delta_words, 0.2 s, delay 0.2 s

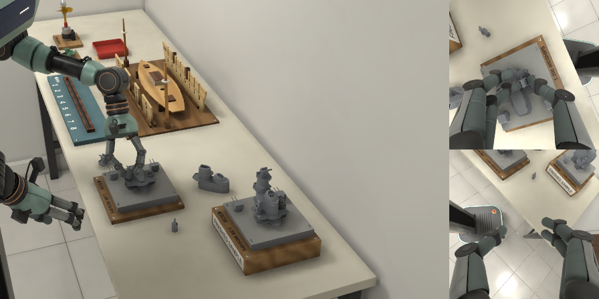R -324 821 1083, 38 79 48, 91 -23 -34, 57, tips 0 -38 145, 12 37 147, -12 37 147. L -245 944 1463, 15 90 -40, -98 19 5, 15, tips 0 14 146, 12 -25 146, -12 -11 148. Base. Camera 1041, 0 52 86, 100 -1 0

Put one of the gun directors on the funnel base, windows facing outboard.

R right 0 open 1t500500500i500500500m500500500 L left 1 down 3 tipaway 0 close 15t500490496i500500500m500514494 B500500500
